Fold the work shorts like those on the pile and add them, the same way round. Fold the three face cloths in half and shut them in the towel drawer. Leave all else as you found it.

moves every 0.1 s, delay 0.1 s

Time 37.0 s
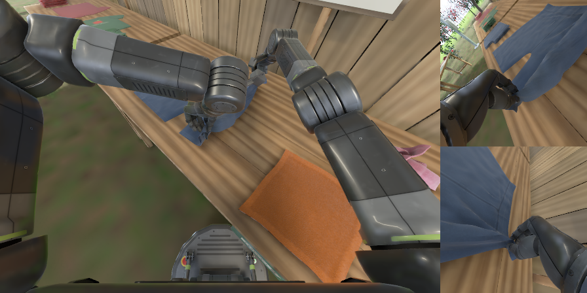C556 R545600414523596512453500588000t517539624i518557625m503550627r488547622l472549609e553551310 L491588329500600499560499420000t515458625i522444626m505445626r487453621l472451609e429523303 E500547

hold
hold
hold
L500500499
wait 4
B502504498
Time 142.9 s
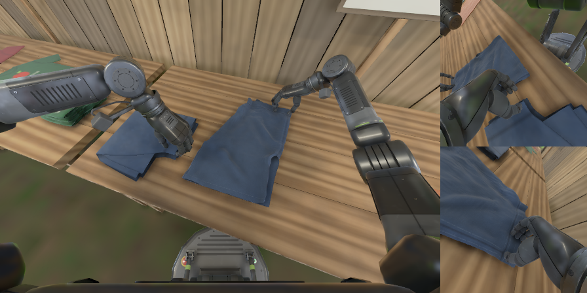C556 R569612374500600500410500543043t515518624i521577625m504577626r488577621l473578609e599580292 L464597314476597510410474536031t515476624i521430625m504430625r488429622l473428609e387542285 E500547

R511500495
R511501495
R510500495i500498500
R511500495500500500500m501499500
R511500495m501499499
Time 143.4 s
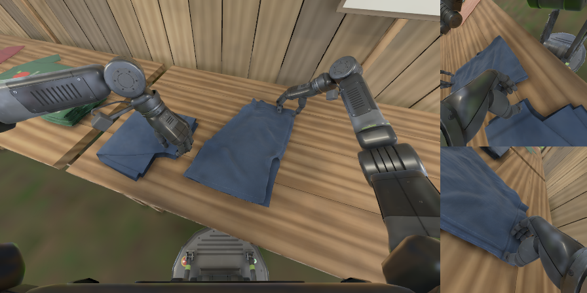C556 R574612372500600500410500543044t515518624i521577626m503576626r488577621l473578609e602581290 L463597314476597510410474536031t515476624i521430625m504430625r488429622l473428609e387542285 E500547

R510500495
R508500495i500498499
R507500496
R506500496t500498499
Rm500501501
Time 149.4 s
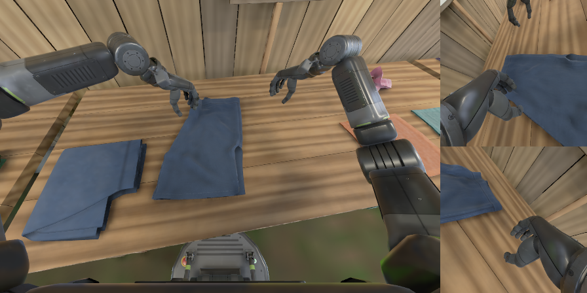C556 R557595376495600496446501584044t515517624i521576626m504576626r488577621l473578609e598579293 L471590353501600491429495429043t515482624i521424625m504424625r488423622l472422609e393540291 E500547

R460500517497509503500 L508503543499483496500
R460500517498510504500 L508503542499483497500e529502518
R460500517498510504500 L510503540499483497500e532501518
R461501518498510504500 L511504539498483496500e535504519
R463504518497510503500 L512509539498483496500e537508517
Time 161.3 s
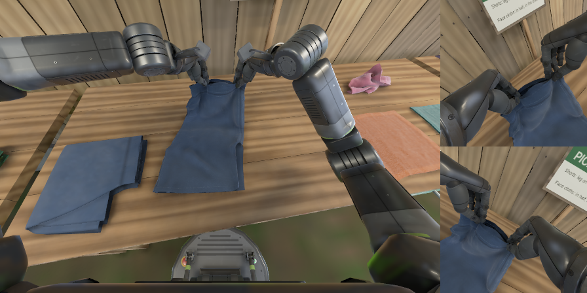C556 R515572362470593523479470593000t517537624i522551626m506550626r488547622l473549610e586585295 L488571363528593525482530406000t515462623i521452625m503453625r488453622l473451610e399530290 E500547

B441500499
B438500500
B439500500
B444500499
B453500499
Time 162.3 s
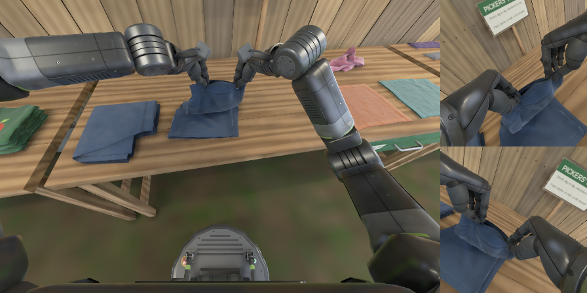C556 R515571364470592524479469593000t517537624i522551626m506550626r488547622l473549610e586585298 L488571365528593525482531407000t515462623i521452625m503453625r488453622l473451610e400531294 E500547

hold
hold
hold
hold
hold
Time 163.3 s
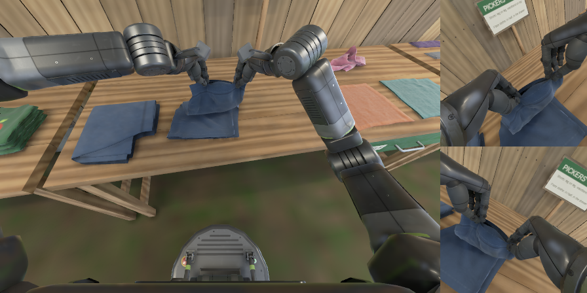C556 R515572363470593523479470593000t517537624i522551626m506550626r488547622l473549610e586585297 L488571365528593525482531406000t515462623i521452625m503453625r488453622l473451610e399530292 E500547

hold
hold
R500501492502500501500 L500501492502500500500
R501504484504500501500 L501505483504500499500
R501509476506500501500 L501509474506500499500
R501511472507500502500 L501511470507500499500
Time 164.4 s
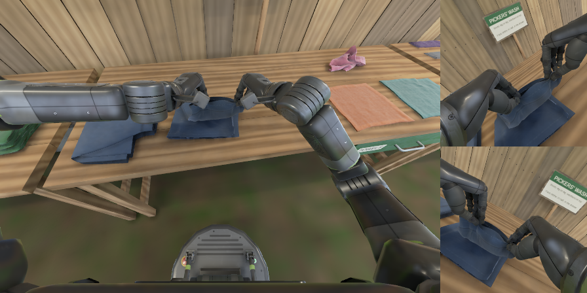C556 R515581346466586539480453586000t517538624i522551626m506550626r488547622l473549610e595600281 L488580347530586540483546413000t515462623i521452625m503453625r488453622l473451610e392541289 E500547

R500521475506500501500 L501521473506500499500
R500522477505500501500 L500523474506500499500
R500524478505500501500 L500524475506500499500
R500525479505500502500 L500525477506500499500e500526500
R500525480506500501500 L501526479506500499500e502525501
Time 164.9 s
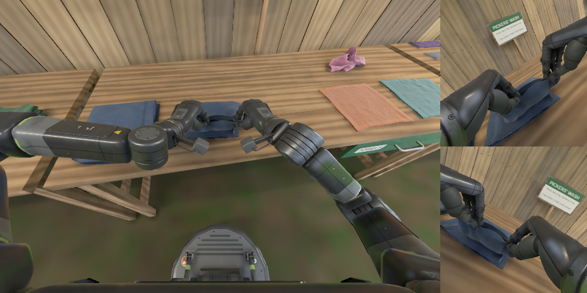C556 R515592335464581547481445581000t517538624i522551626m506550626r488547622l473549610e599610266 L488591334532581549485556418000t515462623i521452625m503453625r488453622l473451610e391554289 E500547

R500524483505499501500 L501525481505500499500t505464481e503524500
R500523486504499501500 L500524484503500499500e502523499
R500519490 L500519489502500500500
R500515493502500500500 L500515492502500500500
R500507496 L500508496
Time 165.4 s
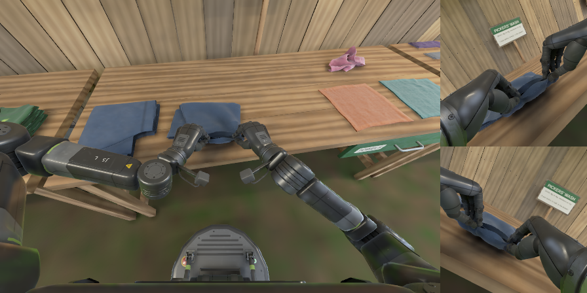C556 R515602329463577552481439577000t517538624i522551626m506550626r488547622l473549610e602615254 L488602328533578554485561422000t515461623i522451625m503452625r488453622l473451610e391563289 E500547

hold
hold
R500499499
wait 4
R500500500
hold
R500499499
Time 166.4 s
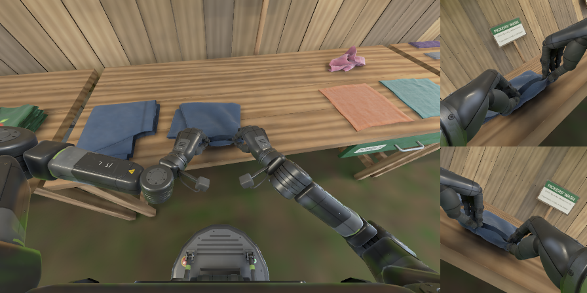C556 R515605329463577553481438577000t517538624i522551626m506550626r488547622l473549610e602616251 L488605327533577555485562423000t515461623i522451625m503452626r488453622l473451610e392565289 E500547

hold
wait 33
R500502499 L501502499
R500505498 L501505498
R500508496500501501500 L500508497
R500509496 L500509496
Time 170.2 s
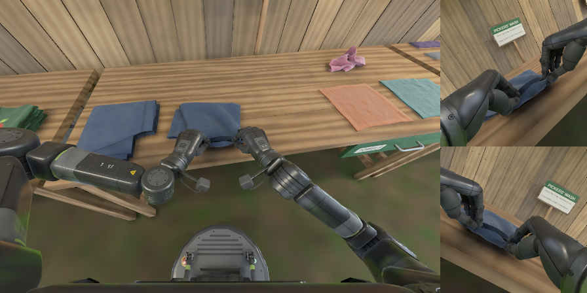C556 R515606328463576553481438576000t517538624i522551626m506550626r488547622l473549610e602616250 L488606326533577555485562423000t515461623i522451625m503452626r488453622l473451610e392566289 E500547

R500509496 L500510496
R500508497 L500509497
R500507497 L500507498e501503500
R500505497 L500505498e501501501
R500503498
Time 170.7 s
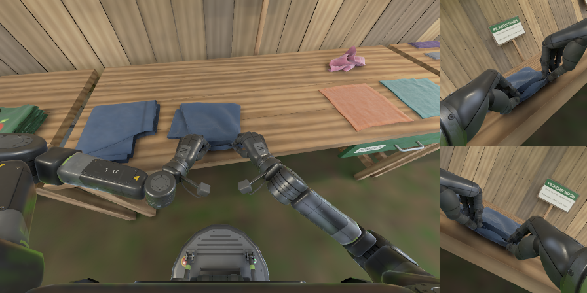C556 R515611327463576553483438577000t517538624i522551626m506550626r488547622l473549610e601618246 L488611325533577555485562423000t515461623i522451625m503452626r488453622l473451610e392570289 E500547

hold
hold
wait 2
R500498500498500499500t503537480i497476488m499487493r500501500l499500500 L500499500498500500500t505466482i497521489m502511494r500499500l499499500
R500496500495500499500t501523490i498488494m498496496r499507500l499505500e503494513 L500497500496500500500t503480491i498510495m501502497r499494500l498493501
R500495499493500498500t499502498i500507500m499510499r499517502l498513500 L500495499493500500500t501500499i500491501m501488501r499483502l498484501
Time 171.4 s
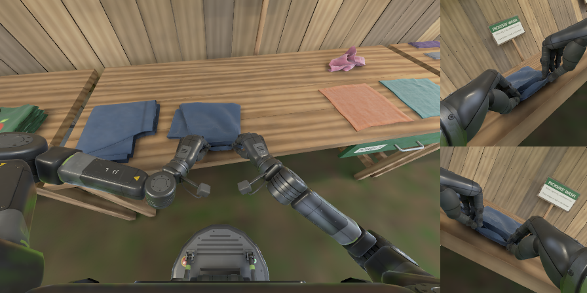C556 R515611327463578551482441578000t516538624i521551626m503550626r487549622l472550610e602617247 L488611325533578553485560421000t515461623i521451625m503452626r487451622l472449610e392569289 E500547

R500495498492500498500t499491500i500513500m501515500r500516500l499519501 L500495497492500501500t500510501i500490499m500484500r500484500l500485500
R501496496492500498500t499489501i500513499m501513499l500513500 L500496495491500502500t501513502i500485500m501486500r501488500
R501497494492500498500t499488501i500511499m500509499r501504499l501506499 L500496493491500502500t500512502i500488499r501496498l501495499
R501497492491500498500t500496501i500504500m500502500l501501499 L500497491491500501500t500504501i500494501m500497500
R501497491491500498500i500500501 L500497491492500501500i500499500
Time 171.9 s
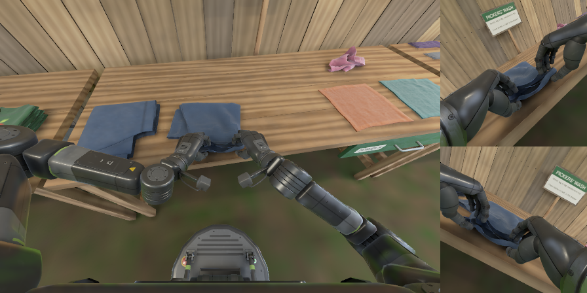C556 R515610324466586539480453586024t515527624i521567625m504567625r488565622l472567609e602615254 L488610322531586541484547413023t515472625i521434625m504435626r488435621l472433610e392564290 E500547

R502497491491500498500t500503500i500501500m500501500r500499500l501499500 L500498492492500502500e500487504
R502497492492500498500t500509498i500498499m500499499r500497500l500496500 L500497493491501502500i500501500
R501497493492500498500t500501500i500499500m500499500r500501500l500501500 L500497494491501502500
R501497495491499498500l500502500 L499497496491500502500
R501496496491499498500t500496501 L499496498491500502500
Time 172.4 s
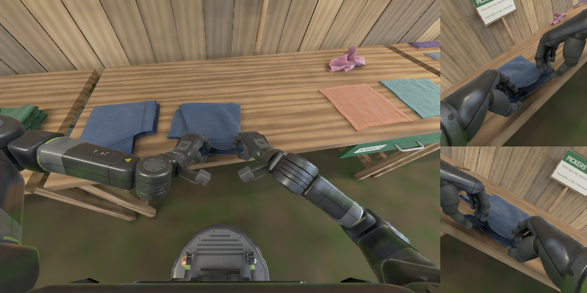C556 R516609321469591527479465591018t515532624i521565625m504565625r488564622l472566609e601614259 L488609319529591529482535408022t515472625i521435625m504435626r488435621l472433610e392559291 E500547

R501495498491500498500 L500494500492500502500
R501493498492500498500 L500494500492500502500
R501492498491500498500 L500493499491500501500
R502491498491500498500 L499491499491500501500
R502491499492500497500 L499490500492500502500
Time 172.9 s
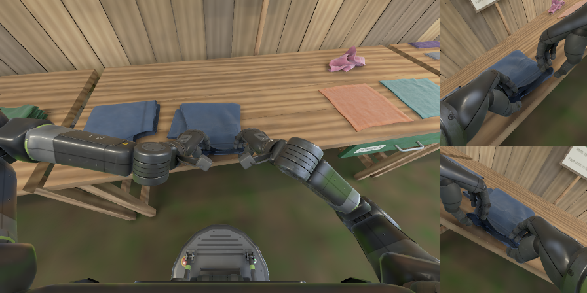C556 R517607319472595511477482596021t515529624i521565626m504565625r488565622l472568609e598610268 L487607318526596513482518403022t515472625i521435625m504435626r488435621l472433610e392552291 E500547

R502490499492500497500 L500489500492500502500
R502489499492500498500 L501489500492500502500e503482502
R502489500492500498500 L500489500492500501500
R501490500493500498500 L500490499493500501500
R501490500494500499500 L500491500494500501500
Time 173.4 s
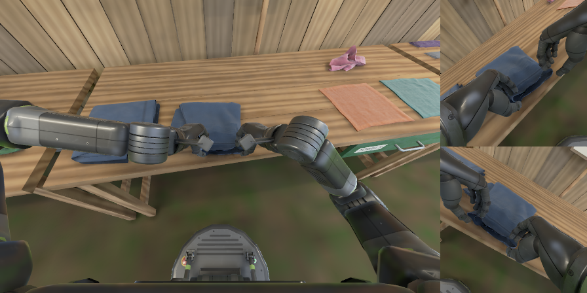C556 R518602318476597499477495597021t515529624i521565626m504565625r488565622l472568609e594607275 L487602318524597501481505402022t515472625i521435625m504435626r488435621l472433610e393545291 E500547

R501492499495500499500 L501493500496500501500
hold
L500497499499500500500
hold
hold
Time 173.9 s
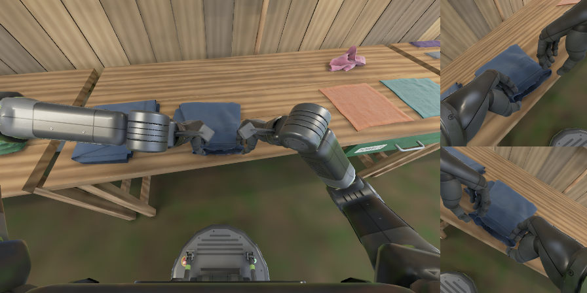C556 R518600318477597494477501597021t515529624i521565626m504565625r488565622l472568609e592604280 L487600318523597496481500402022t515472625i521435625m504435626r488435621l472433610e393542291 E500547

hold
R500493508500501498500t500495500i500505500m500505500r500505500l500505500e503486510 L495494507500499502500t500505500i500495500m500495500r500495500l501495500
R499487517500502496500t500489500i500510500m500510500r500510500l500510500e504474520 L489488516500499504500t500510500i500489500m500490500r500489500l501489500
R498482528500504494500t500484500i500515500m500515500r500511500l501512500e502462529 L482483527500498506500t500515500i500484500m500485500r500484500l500485500
R496483533500504493500t500486500i500513500m500514500r500512500l501511500e496463531 L478482533500498507500t500513500i500486500m500487500r500487500l500489500
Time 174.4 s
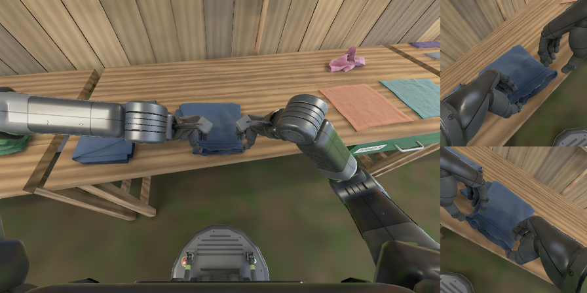C556 R518597323480598494479502598035t515522625i521572626m504572625r488572622l472575609e593600284 L484598322520598496482499402035t515478625i521428626m504428626r488428621l473425610e392541290 E500547

R495484538501505492500r500509499e493462530 L476484537500497508500i500492500r500492500l500493499
R495489540500505492500l500505500e488467526 L475488539499497508500l500496499
R495494542498503494500m500501500e484476520 L475494541497498506500
R494499541496501497500r500501500e482485515 L476500540495499504500l500499500
R494503538495500498500 L478504538495500502500
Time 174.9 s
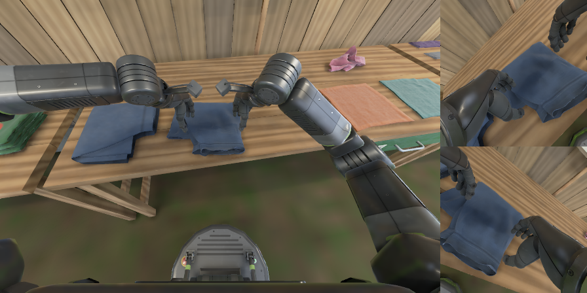C556 R516592343492599492485506599057t515511625i521582626m504583625r488583621l473585609e589583297 L472592341508599493486494401056t515489625i521417626m504417626r488417621l472415609e392535288 E500547

R495506534495500499500 L480506534495500501500
R496507526496500500500 L485507527496500501500
R497506519498501500500 L489505520497500501500
R499503510499500500500 L494503511
R500501503500500500500
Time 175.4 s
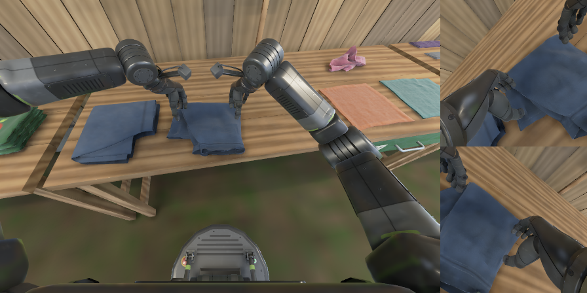C556 R514595356494599485486514598057t515511624i521582626m504583625r488583621l473585609e581579301 L464595355506599485486486402057t515489625i521417626m504417626r488417621l472415609e394538290 E500547

hold
hold
hold
B504500500
B514500500
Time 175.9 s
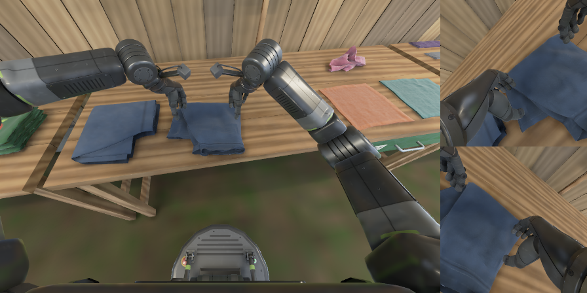C556 R514596357493599485486514598057t515511624i521582626m504583625r488583621l473585609e580579302 L463596356506599485487486402057t515489625i521417626m504417626r488417621l472415609e394538291 E500547

B527500500
B539500500
B545500500
B545500500
B538500500
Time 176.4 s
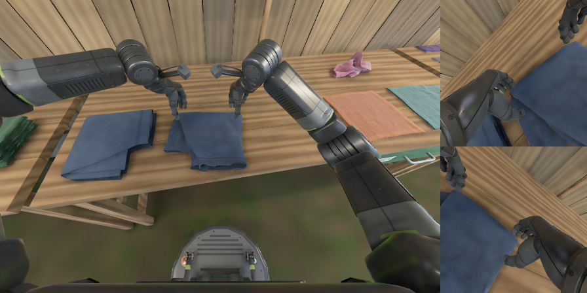C556 R514596357493599485486514598057t515511624i521582626m504583625r488583621l473585609e580579299 L463596356506599485487486402057t515489625i521417626m504417626r488417621l472415609e394538288 E500547

B527500500
B512500500
hold
hold
hold
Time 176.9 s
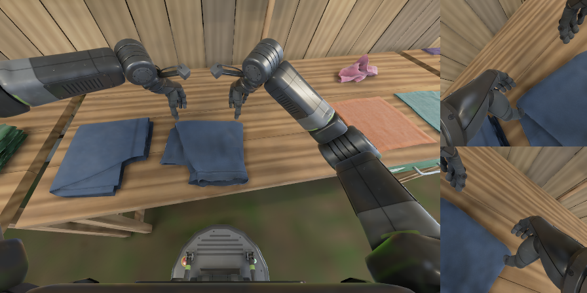C556 R514595356493599485486514598057t515511624i521582626m504583625r488583621l473585609e581579301 L463595355506599485487486402057t515489625i521417626m504417626r488417621l472415609e393538290 E500547

hold
hold
hold
hold
hold
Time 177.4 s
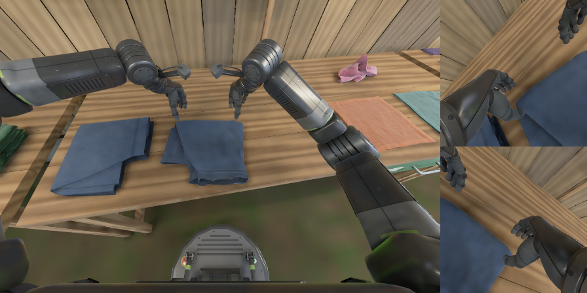C556 R514596357493599485486514598057t515511624i521582626m504583625r488583621l473585609e580579301 L463596356506599485487486402057t515489625i521417626m504417626r488417621l472415609e394538290 E500547

hold
hold
R499504498 L502504499
R497509497 L504509499
R496514496 L505515499
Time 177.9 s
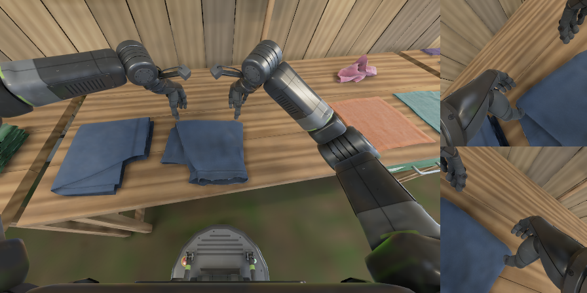C556 R513597357493599485486514598057t515511624i521582626m504583625r488583621l473585609e580580301 L464597356506599485487486402057t515489625i521417626m504417626r488417621l472415609e394539291 E500547

R496517496 L505517499
R496519496 L503519498
R497520496 L502519498
R499519497 L502519498
R501517498 L501516498
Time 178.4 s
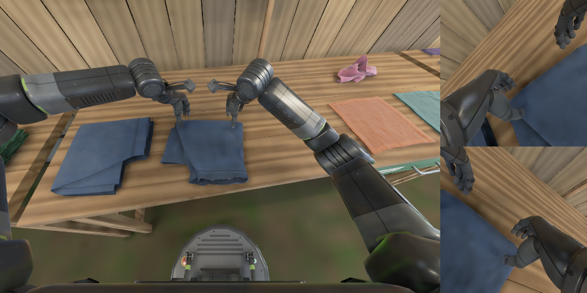C556 R511607355494599485486514598057t515511624i521582626m504583625r488583621l473585609e580586299 L465607356506599485487486402057t515489625i521417626m504417626r488417621l472415609e395544292 E500547

R501513498 L501513498
R501510498 L500509498
L500505498
R501501499
hold
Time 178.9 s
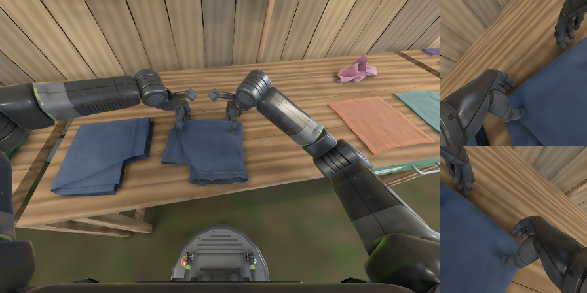C556 R511612355493599485486514598057t515511624i521582626m504583625r488583621l473585609e581588297 L465612355506599485487486402057t515489625i521417626m504417626r488417621l472415609e395546293 E500547

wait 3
R501500499 L501499499
R500501499 L501501499
R500502498 L501502499
R500502498 L501502499
R501502498 L501502498
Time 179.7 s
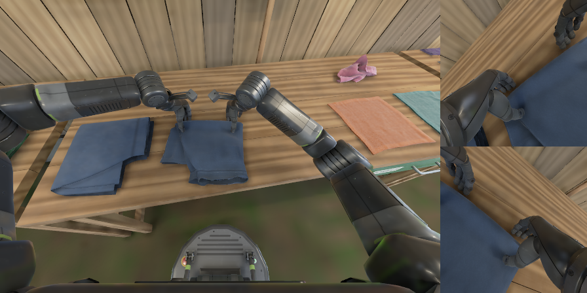C556 R511612355493599485486514598057t515511624i521582626m504583625r488583621l473585609e581588297 L465612355506599485487486402056t515489625i521417626m504418625r488417621l472415609e395546293 E500547

Lt500501500
R500502499 L500503498t500501499m501499500
Rm500499500
hold
L501502498
R501502498
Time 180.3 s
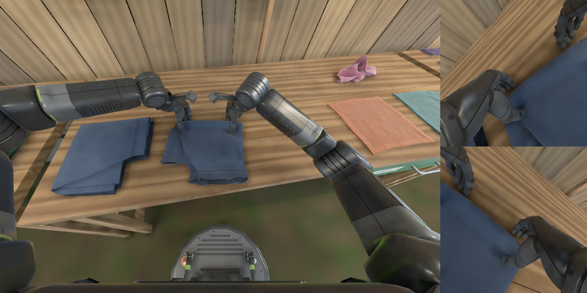C556 R511613355493599486486513598057t515511624i521582626m504583625r488583621l473585609e581589297 L465613356506599486487487402057t515490624i521417626m504418624r488417621l472415609e395547293 E500547

Rm500500501 Lm500498501
hold
Lt500500501
Lm500498502
hold
Rt500505500i500496500m500495501r500495500l500496500 Lt500495500i500505500m500504501r500505500l500506500
R500502498497500500500 L501502497497500500500m500505500
R500502497496500500500i500495500m500495500r500495500l500496500 L501503496496500500500i500505500r500505500l500505500
R501502496496500500500t500504500i500495500m500495500r500495500l500497500 L500502495496500500500t500496500i500505500m500505500r500505500l500506500
R501502495496500499500t500504500i500494500m500495500r500495500l500496500 L500502495496500500500t500496500i500506500m500504501r500505500l500506500
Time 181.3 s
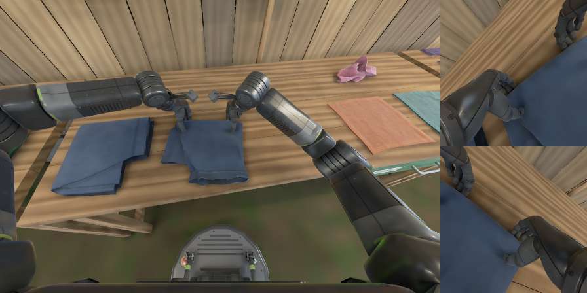C556 R511613355493599484486515598050t515514625i521578626m504579625r488579621l473581609e581588298 L466613355506599484487485402049t515486625i521422626m504422625r488422621l472421609e396547293 E500547

R501502496496500499500t500504500i500494500r500495500 L500502495496500500500t500496500i500506500m500504501r500505500l500506500
R500501496496500500500t500504500i500494500m500496501r500495500l500496500 L500502496496500500500t500496500i500506500m500504501r500505500l500506500
R500501496496500500500t500504500i500493500m500496501r500495500l500497500 L500502496495500500500t500495500i500506500m500504501r500505500l500505500
R500501496496500500500t500505500i500493500m500496501r500495500l500496500 L501502496495500500500t500495500i500506500m500504501r500504500l500505500
R500502496496500499500t500505500i500493500m500496501r500495500l500496500 L501502495496500500500t500495500i500506500m500504501r500505500l500505500
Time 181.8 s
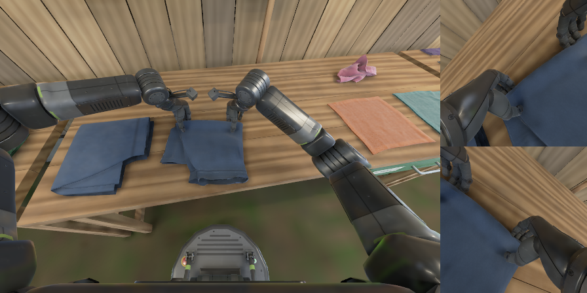C556 R511613353494598479486520597037t515519625i521570626m504572625r488571621l473575609e580588298 L465613354506598479486480403036t515481625i521431626m504429625r488429621l472430609e396547294 E500547

R500502496496500499500t500505500i500493500m500496501r500495500l500496500 L501502495496500501500t500495500i500507500m500504501r500504500l500505500
R501501495496500500500t500506499i500492499m500496500r500495500l500496500 L500502495496500501500t500494500i500507500m500504501r500504500l500505500
R501501495496500500500t500506499i500492499m500496500r500495500l500495500 L500501496496500500500t500494499i500507499m500504500r500505500l501505500
R501501496496500500500t500506499i500492499m500496500r500495500l500495500 L500501496496500500500t500494499i500508499m500505500l501505500
R500501497496500499500t500505500i500493500m500496501r500495500l500495500 L500501496496500500500t500494500i500508499m500505500r500505500l500505500
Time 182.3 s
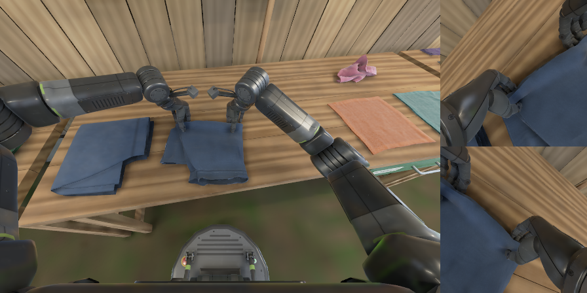C556 R511613352495596473486526596024t515524624i521561626m504565625r488564622l473569609e579587298 L465613352505596473487474404021t515474625i521439626m504436625r488436621l472437609e397546294 E500547

R501501496497500499500t500505500i500493499m500496500r500495500l500494500 L500501496497500501500m500504500r500505500l500505500
R501501496497500499500t500506500i499492499m500496500r500495500l500494500 L500501496497500501500t500495500i500507499m500504500r500505500l500505500
R501501496497500500500t500503499i499491498m500495500r500495500l500494500 L501501496497500501500t500493499i499505499m500505500r500505500l500505500
R501501496496500500500i499497499r500495500l500494500 L501502496497500500500t500492499i499502499r500505500l500505500
R501501496496500500500m500495500r500494500l500494500 L500502496497500500500t500496499m500505500r500505500l500505500
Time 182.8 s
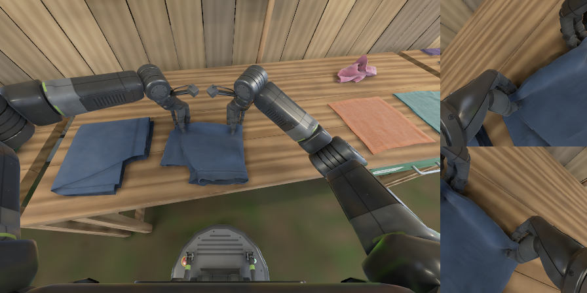C556 R511613350495594467487532594015t515525625i521553626m504558625r487556622l472559610e577587299 L466613351505594467487468406012t515470625i521444626m504444625r488444622l472446609e398547295 E500547

Rm500495500r500494500l500494500 L500501496497500501500m500505500r500505500l500504500
R501501498t500503500m500495500r500494499l500494500 Lm500506499r500505500
Rm500495500r500495499l500494500 L500501497m500506499r500506500
R501501498m500495500 Lm500506499
Rm500494500 Lt500489498i500504499m500502499r500502499
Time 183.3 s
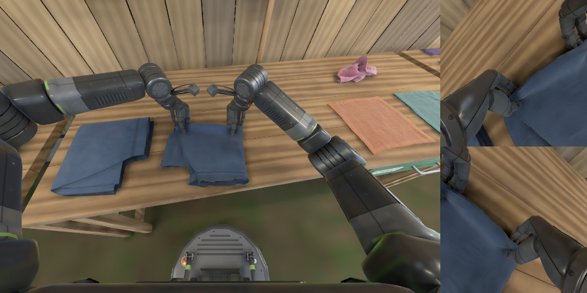C556 R511613349495593465486535593014t515525625i521554626m504553626r487549622l472551610e577587299 L466613350504593464487465407010t515471625i521444626m504448626r487450622l472451609e399547295 E500547

Rt500512498i500495499m500498499 Lt502473491i499512495m501506496
Rt502528492i499487495m500495496 Lt504460482i499520491m501510494
Rt504541483i498480491m501491494 L500501499t505458478i499522489m501512493r500501500
Rt505543480i498478489m501488494
Ri498478489m501488494 Lt505460479
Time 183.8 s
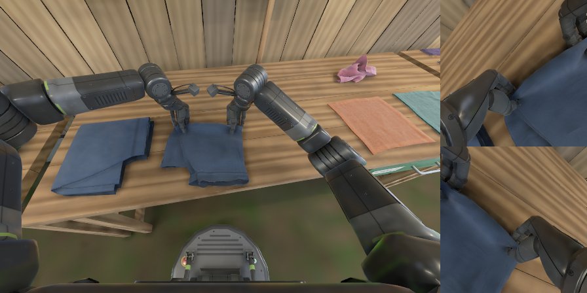C556 R511613349495593465486535593006t516530624i521552625m504550625r487548622l472549610e577587299 L466613350504593464487465407004t515466624i518446625m502449625r487452622l472451609e399547296 E500547

Rt504541480 Li501522490
Rt504541479i497476488m500486493 Lt505460479i500523490m504512494
R501502499500500499500t504542479i497475488
Lm503513494
Rt504542479m500486493 Lt504459479
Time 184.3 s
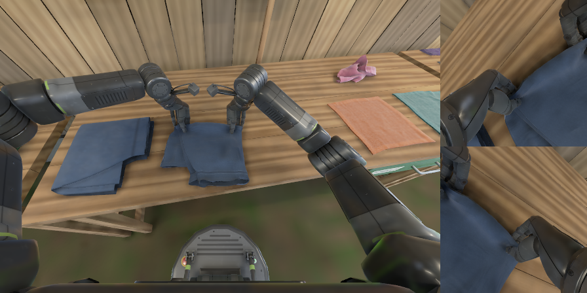C556 R511613349496593464487535593004t516531624i522551626m506550626r487548622l472549610e577587300 L466613350504593464487465407004t517466624i522446626m505448626r487452622l472451609e399547296 E500547

R501501499t504543479 L501501498
R501494498 L501494498501500500500t504458478i497524488m504513493
R501484498502500500500i496475487 L501484497502500500500m504514493
R500472496503500500500t504543478 L501473496503500500500
R500464494504500500500t504543478m501486492 L502463494504500499500
